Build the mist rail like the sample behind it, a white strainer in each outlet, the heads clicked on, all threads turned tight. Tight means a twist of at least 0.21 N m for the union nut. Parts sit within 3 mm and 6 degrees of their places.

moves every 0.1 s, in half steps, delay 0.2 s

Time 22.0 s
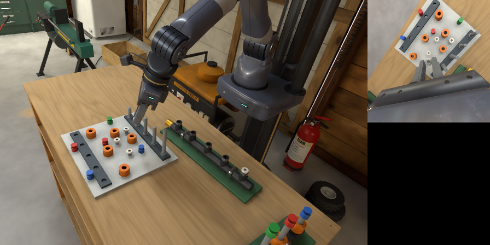C537 R480604393466594497490500599019e545509454

R604492490498472500500
R602498490500472498500
R600506490500474498500
R600514490500474500500
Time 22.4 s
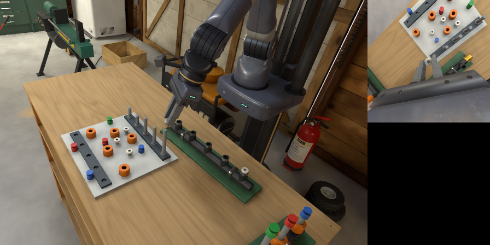C537 R503602390467594489469500595019e556502458

R598524489500474500500
R596532491500474498500
R592544493500472498500
R586550492500472498500
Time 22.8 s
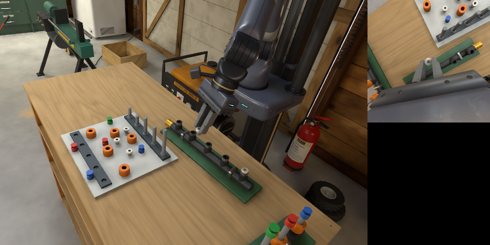C537 R524607387470594484451500587019e565499459

R568548493500478500500
R549542497498486500500
R531530498498492498500
R516516500
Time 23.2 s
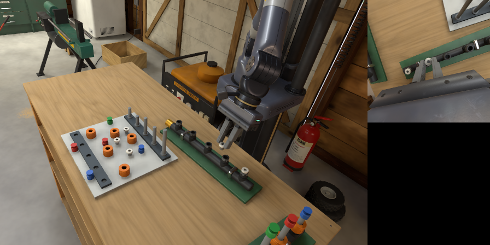C537 R540618385473594479438500578019e569501454

R506506501500500500500
R502500502
hold
hold
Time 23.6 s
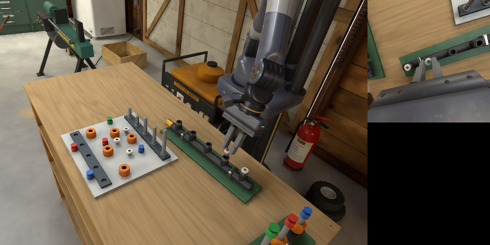C537 R542620385474594478437500577019e569502452

hold
hold
R498500502
hold
hold
hold
R500498502
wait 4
R500502502
R500506500
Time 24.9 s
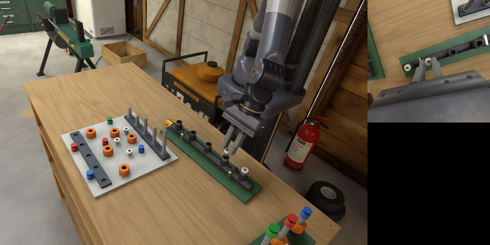C537 R542620385474594478437500577019e569502452

R500512502
R500518502
R500518502
R500514502
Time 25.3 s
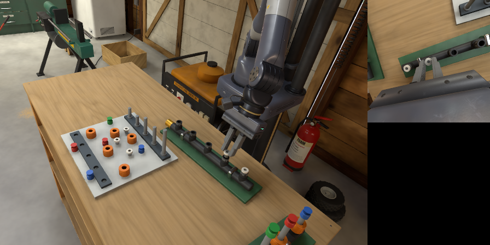C537 R542623385474594478437500577019e569503451

R499508504
R499504504
hold
hold
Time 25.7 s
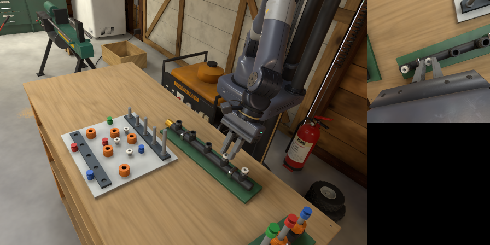C537 R542625385474594478437500577019e569504449

hold
R500498502500500500511
hold
hold
R500500502
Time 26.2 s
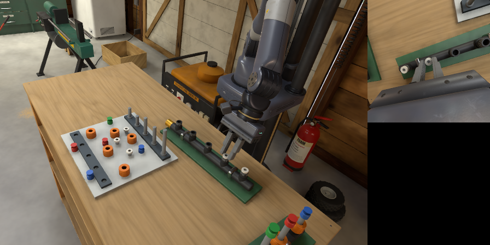C537 R542625385474594479437500577029e569504449

R498490502
R496472501500502498500
R483456504503504496504
R461446507505504495500
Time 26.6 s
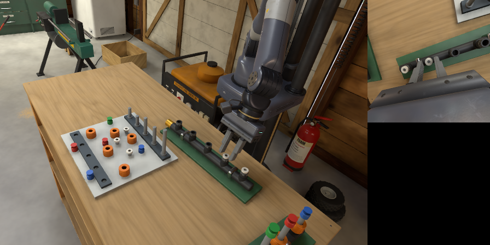C537 R541623385474594479437500578030e569503451

R434446509505506493500
R416452509507508491500
R406460509508508489500
R402470511507508491500
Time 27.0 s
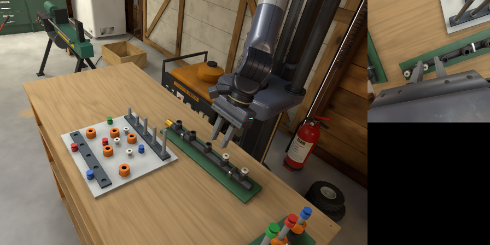C537 R528612386478596484441500580033e563501456

R397480512507510491500
R397488512505510491500
R395496512505508491500
R395506512505508491500
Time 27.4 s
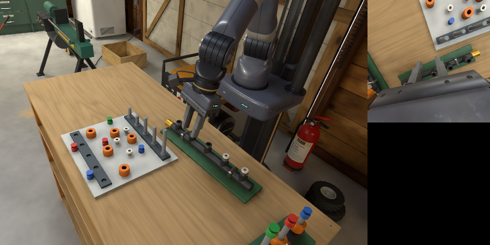C537 R506607388485598490446500584034e552505455

R398518510507508491500
R402530511507508491500
R410546510505510491500
R420564509504510488500
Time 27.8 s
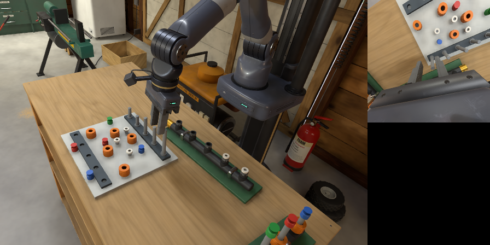C537 R484611390492600496451500587034e537516451

R440568508503508490500
R461564507503506494500
R479548505503504496500
R490530503
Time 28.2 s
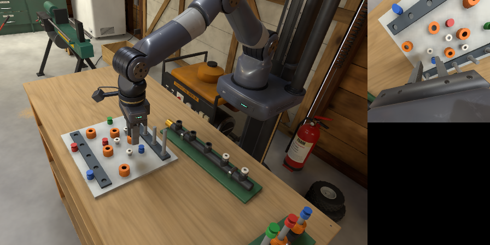C537 R470625391500600500457500590034e525531446

R496514501
hold
hold
R500498502
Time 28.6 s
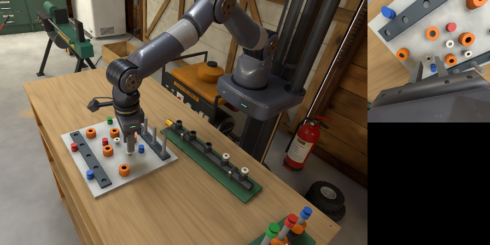C537 R469630392501600500457500590034e523535445

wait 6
R502498502
hold
hold
R504504503
R506512503
R504518501
R502518500
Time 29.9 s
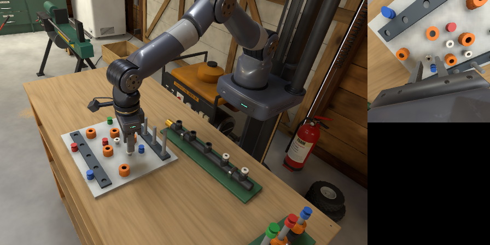C537 R469631392500600500457500590034e523535445

R500516502
R500512502
R502508502
R502504502
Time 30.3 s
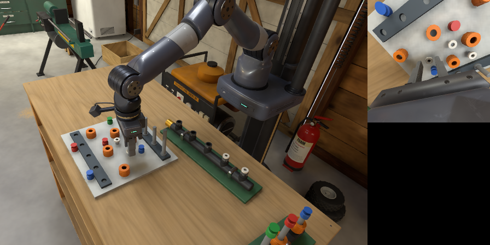C537 R469635392500600500457500590034e522537444

hold
hold
R500498502500500502496
hold
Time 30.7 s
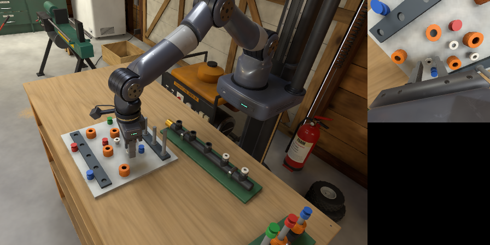C537 R469636392500600500457500590034e522538444

hold
R502498502500500500496
hold
R502498502500500500496
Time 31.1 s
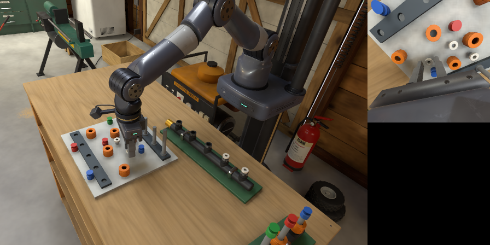C537 R469636392500600500457500590026e522537444

hold
R500498502500500500496
hold
R500498502500500500496
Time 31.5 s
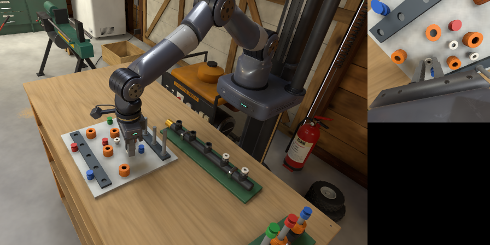C537 R469636392500600500457500590019e522537444

hold
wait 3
R502480502
R504458503498498500500
R510434501
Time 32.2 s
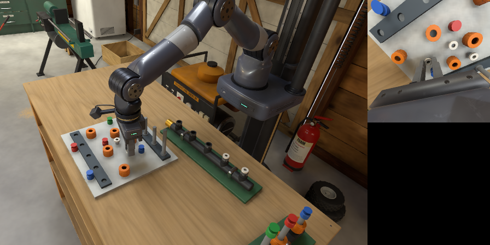C537 R469634392500600500457499590019e523537445

R518418502500496500500
R536408505
R555408508500496498500
R578420509500496498500
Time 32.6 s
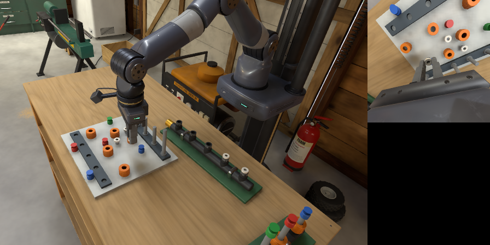C537 R473618392499600500455500589019e528526448

R593442511500496500500
R605466513500496500500
R609488513500496498500
R609508513500496498500
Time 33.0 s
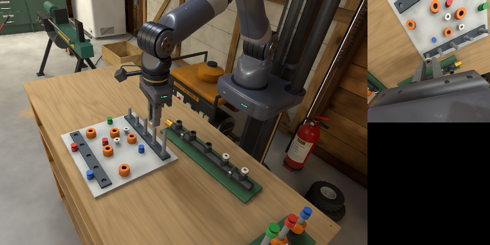C537 R493605394499600500452500588019e541511454

R607522513500496500500
R605538513500496500500
R595548511
R577550511500498498500
